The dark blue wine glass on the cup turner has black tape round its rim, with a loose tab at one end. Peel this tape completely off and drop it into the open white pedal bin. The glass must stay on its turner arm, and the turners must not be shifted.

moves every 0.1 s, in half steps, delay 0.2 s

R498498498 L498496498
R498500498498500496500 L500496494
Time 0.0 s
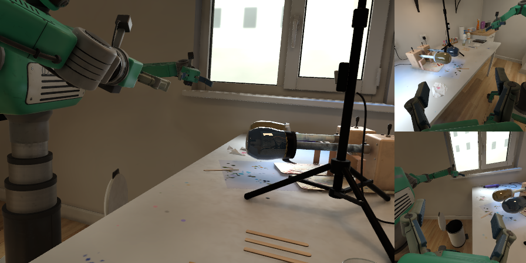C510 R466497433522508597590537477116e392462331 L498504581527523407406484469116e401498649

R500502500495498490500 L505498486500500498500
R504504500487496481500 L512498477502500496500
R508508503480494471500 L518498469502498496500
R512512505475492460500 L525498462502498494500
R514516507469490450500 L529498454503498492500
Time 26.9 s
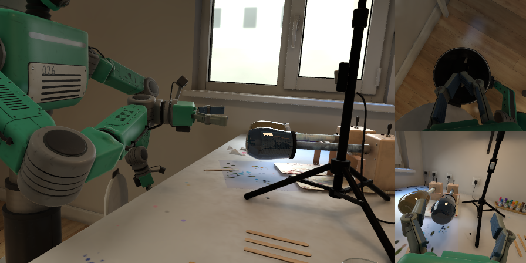C510 R517522458600500497497509400115e442535379 L456638585533594513537500407002e438520630

L496512498500500502500
L498502498
hold
hold
hold
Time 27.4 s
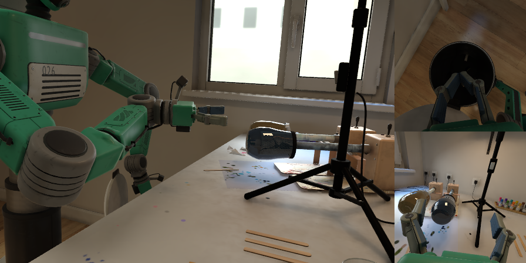C510 R517521458600500497497509400115e442535379 L455643585531594513537500407002e439523628

hold
R498496498
hold
hold
L498496500500500500540
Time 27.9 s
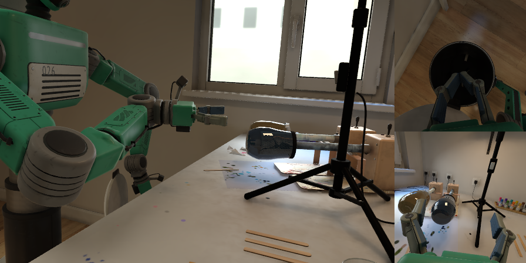C510 R517521458600500497497509400115e442535379 L455643585531594513537500407002e439523628

L498496500500500500540
L498498500500500500540
L500498500500500498540
L500496498500500498540
L498496498500498500527
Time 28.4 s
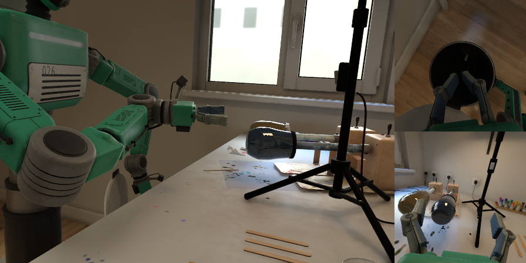C510 R517521458600500497497509400115e442535379 L455643585531594513537500407033e439523628

hold
L500496500500500500500
hold
L502486500
L506472498500502498504
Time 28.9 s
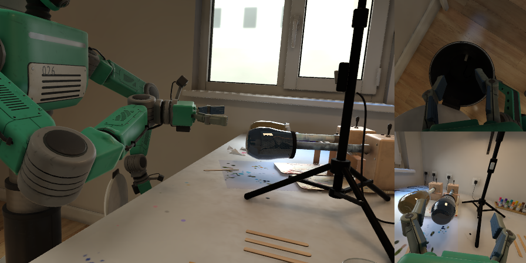C510 R517521458600500497497509400115e442535379 L455642585531594513538500407060e439523628

L512448497502504496500
R496496498 L518428497502504496503
L524408498502504494500
L530394498502506494504
L530388496502506494500
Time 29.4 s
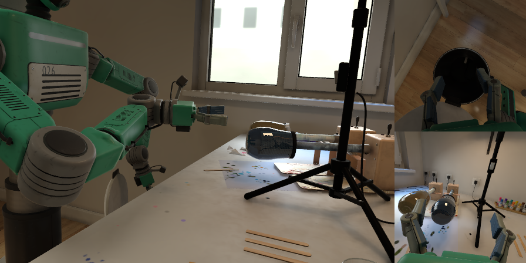C510 R517521458600500497497509400115e442535379 L459628584534593513535500406067e436514633

L532390496503506492503
L528398496503504492500
L524412498502504494500
R498498498 L518434497502504496500
L512456497
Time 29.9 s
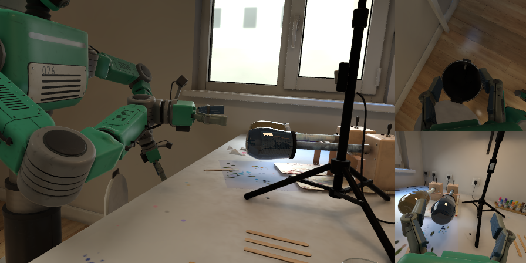C510 R517521458600500497497509400115e442535379 L467602584540591512530500405074e426501641

L506476498
hold
hold
hold
hold
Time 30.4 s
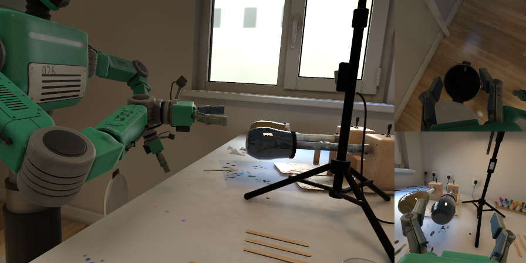C510 R517521458600500497497509400115e442535379 L469596584541591512530500404074e424499643

hold
hold
hold
hold
hold
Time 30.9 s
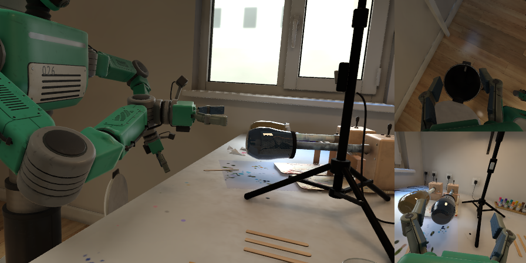C510 R517521458600500497497509400115e442535379 L469596584541591512530500404074e424499643

hold
hold
hold
hold
hold
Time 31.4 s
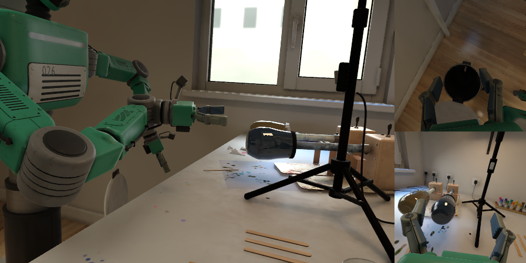C510 R517521458600500497497509400115e442535379 L469596584541591512530500404074e424499643

done
